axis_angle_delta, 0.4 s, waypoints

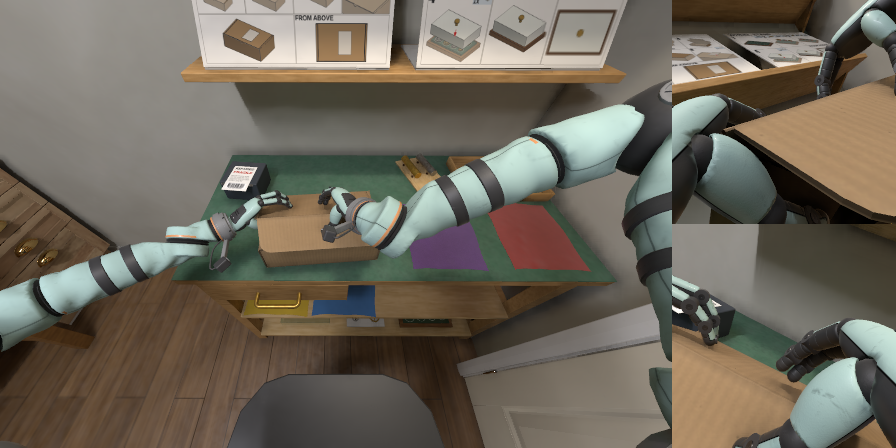R 479 27 163, 20 49 -85, 96 9 28, 59, tips 14 2 104, 18 73 105, 4 74 105. L 499 125 138, 32 -76 -57, -48 39 -78, 49, tips 12 -6 105, 18 -67 105, 3 -68 105. Base. Head 0 43. Camera 151 1 542, 62 0 -78, 0 -100 0

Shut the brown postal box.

right position: 0.5 0.0 -0.5; rotation: 0.07 -1.00 0.00 6.0; gripper: 4.4; thumb: -0.1 1.3 0.1; index: 0.0 -0.6 0.0; middle: 0.0 -0.2 0.0
left position: 0.1 0.0 -0.1; rotation: 0.43 0.83 0.35 0.1; gripper: 5.0; thumb: 0.1 -0.2 0.0; index: 0.0 -0.4 0.0; middle: 0.0 -0.3 0.0
base: 0.0 0.0 0.0
head: -0.1 0.0
